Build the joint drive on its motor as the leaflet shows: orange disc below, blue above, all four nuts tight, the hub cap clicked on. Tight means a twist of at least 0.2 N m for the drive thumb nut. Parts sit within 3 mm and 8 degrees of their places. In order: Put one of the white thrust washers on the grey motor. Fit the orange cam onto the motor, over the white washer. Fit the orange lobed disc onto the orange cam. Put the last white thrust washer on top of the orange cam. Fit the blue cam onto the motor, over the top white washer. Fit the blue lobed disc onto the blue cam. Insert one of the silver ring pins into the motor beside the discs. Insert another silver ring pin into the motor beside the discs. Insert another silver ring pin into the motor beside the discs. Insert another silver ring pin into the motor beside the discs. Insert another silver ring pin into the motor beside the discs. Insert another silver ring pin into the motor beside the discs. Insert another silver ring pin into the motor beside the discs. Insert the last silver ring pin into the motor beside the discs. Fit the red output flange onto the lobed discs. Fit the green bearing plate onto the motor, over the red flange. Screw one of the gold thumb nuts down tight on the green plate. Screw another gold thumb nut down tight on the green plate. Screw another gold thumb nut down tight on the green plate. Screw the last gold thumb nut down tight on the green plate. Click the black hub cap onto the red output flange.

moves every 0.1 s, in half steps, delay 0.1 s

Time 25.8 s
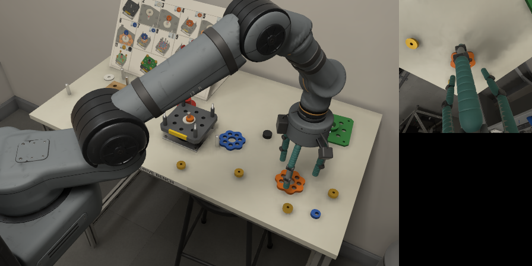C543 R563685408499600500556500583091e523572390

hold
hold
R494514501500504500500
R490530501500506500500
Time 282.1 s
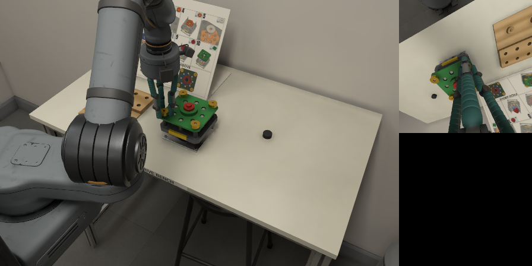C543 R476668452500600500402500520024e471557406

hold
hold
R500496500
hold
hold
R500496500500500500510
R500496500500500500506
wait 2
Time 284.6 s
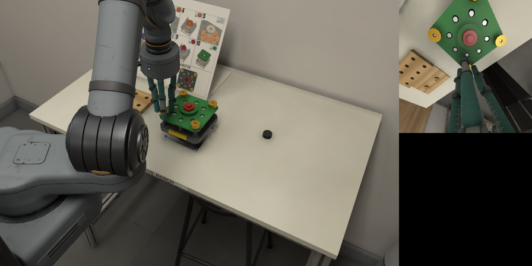C543 R476668452500600500597500474031e471554408

R500500500500384500500
R500500500500384500500
R501500498500384500500
R500500500500384500500
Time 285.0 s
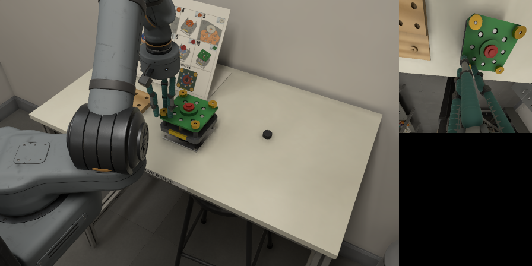C543 R476667451500600500582500557031e471553409

R499500502500384500500e500502500
R500500500498384499500
R501500498500384500500
R500502500500384500500
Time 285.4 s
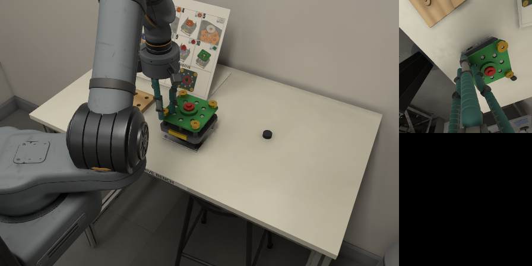C543 R476667451500600500498500600031e471552409

R500502500500412500487
R500500500500458500500
R500498500500488500500
hold
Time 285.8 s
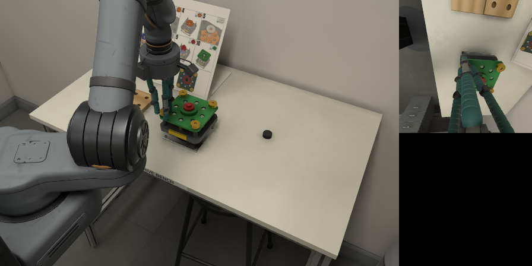C543 R476668452500600500468500595025e471552410

hold
hold
R500500500500528500504
R500500500500574500500
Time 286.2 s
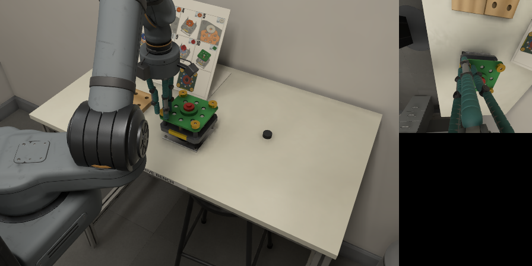C543 R476668452500600500483500599024e471552410

R500500500500604500500e500504496
R500500500500614500500
R500500500500616500500
R500500500500616500500
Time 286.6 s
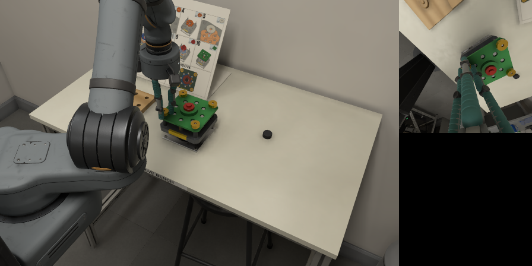C543 R476668452500600500554500584024e471553409

R500498500500616500500e500506496
R500498500500616500500
R500498500500616500500
R500498500500616500500
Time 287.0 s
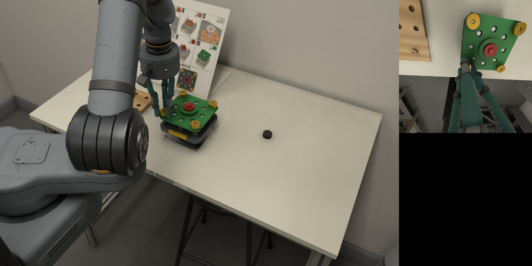C543 R476668452500600500600500501024e471553409

R500498500500616500500
R500498500500616500500
R500498500500616500500e500508496
R500498500500616500500
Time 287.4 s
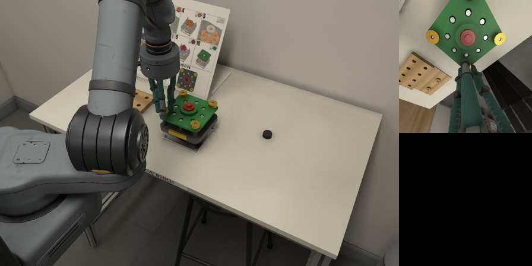C543 R476668452500600499565500424024e471554408

R500498500500616500500
R500498500500616500500
R500498500500616500500
R500498500500616500500
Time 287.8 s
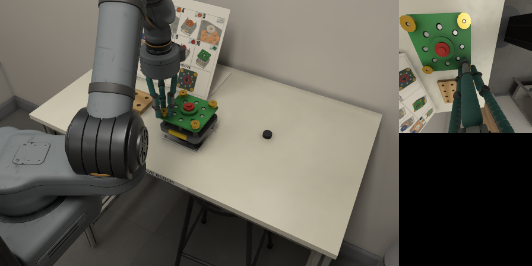C543 R476668452500600500495500400024e471555408

R500498500500616500500e501508491
R500498500500616500500
R500498500500616500500
R500498500500616500500
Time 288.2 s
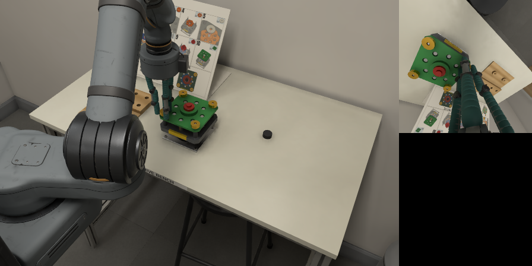C543 R476668452500600500414500449024e471556407

R500498500500616500500
R500498500500616500500
R500498500500590500500
R500498500500544500500
